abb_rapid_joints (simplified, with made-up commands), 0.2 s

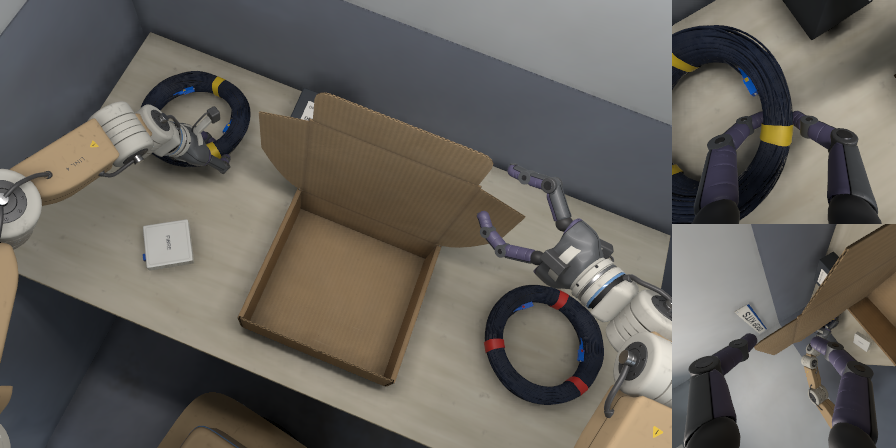R joints 108 12 -81 20 -54 49 -91, 653 -97 1191, 40 87 -30, -57 -3 -82, 63, tips 0 -40 146, 0 40 146. L joints 97 37 -121 56 -37 16 -169, 623 383 843, 47 -18 -86, -33 -94 1, 24, tips 0 14 144, 0 -26 147. Torso joints 446. Base. Camera 253 -13 1864, 34 11 -93, 53 -85 9
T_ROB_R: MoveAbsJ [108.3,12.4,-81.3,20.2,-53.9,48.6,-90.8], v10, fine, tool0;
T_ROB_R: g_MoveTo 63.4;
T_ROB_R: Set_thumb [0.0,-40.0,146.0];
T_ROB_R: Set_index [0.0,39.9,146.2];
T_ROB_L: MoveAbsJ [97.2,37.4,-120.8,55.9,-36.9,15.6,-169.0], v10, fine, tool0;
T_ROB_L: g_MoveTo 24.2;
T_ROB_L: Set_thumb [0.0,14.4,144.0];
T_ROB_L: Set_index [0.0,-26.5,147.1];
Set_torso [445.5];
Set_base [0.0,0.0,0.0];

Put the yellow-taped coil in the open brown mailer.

T_ROB_R: MoveAbsJ [108.3,12.4,-81.0,20.3,-54.1,48.5,-91.1], v10, fine, tool0;
T_ROB_R: g_MoveTo 63.9;
T_ROB_R: Set_thumb [0.0,-40.3,146.0];
T_ROB_R: Set_index [0.0,40.3,146.3];
T_ROB_L: MoveAbsJ [103.9,43.3,-119.2,71.7,-42.2,8.5,-165.1], v400, fine, tool0;
T_ROB_L: g_MoveTo 9.4;
T_ROB_L: Set_thumb [0.0,-14.6,127.6];
T_ROB_L: Set_index [0.0,23.2,117.3];
Set_base [0.0,-0.1,0.0];
